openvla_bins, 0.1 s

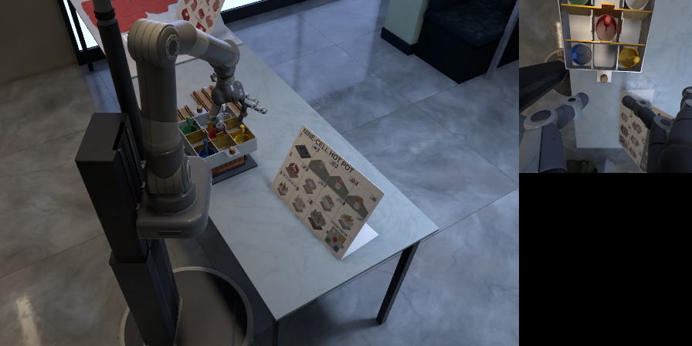R -106 -188 1670, 3 67 74, 86 -40 32, 59, tips 0 -42 176, 30 125 157, 0 40 178, -30 125 157. Base. Camera 2199, 0 -69 -73

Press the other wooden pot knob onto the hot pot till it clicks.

done
